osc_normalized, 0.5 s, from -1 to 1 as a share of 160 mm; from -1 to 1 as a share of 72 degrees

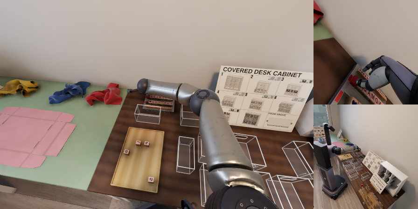R 691 -180 50, 13 -7 -99, 87 -48 15, 15, tips 12 20 104, 13 59 105, 6 36 60, -8 33 53. Base. Head -20 49. Camera 125 -28 612, 62 -22 -76, -34 -94 0

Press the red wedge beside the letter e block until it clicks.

[0.016, -0.013, -0.081, -0.008, -0.020, 0.000, 0.60, -0.001, -0.007, 0.000, 0.000, 0.000, 0.000, 0.000, 0.003, 0.011, 0.000, 0.002, 0.007, 0.000, 0.000, 0.000, 0.000, 0.000]
